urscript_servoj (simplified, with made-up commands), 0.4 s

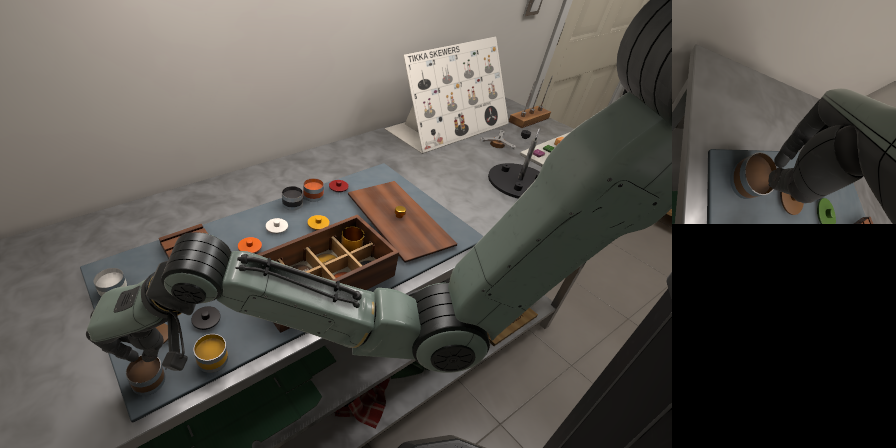R joints -20 16 97 -9 -74 -2, 662 187 86, 10 -15 -98, 95 32 4, 0, tips 19 44 149, 22 68 150, 8 53 90, -13 48 80. Torso joints 736. Base. Camera 255 468 704, 24 -73 -64, -94 -35 5
servoj([-0.3501, 0.2835, 1.6913, -0.1601, -1.2846, -0.0386])
rq_move(255)
set_thumb([0.019, 0.044, 0.149])
set_index([0.022, 0.068, 0.150])
set_middle([0.008, 0.053, 0.090])
set_ring([-0.013, 0.048, 0.080])
set_torso([0.736])
set_base([0.000, 0.000, 0.0000])

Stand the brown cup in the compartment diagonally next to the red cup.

servoj([-0.3500, 0.2731, 1.6552, -0.1623, -1.2392, -0.0308])
set_index([0.022, 0.069, 0.150])
set_base([0.000, 0.000, 0.0003])
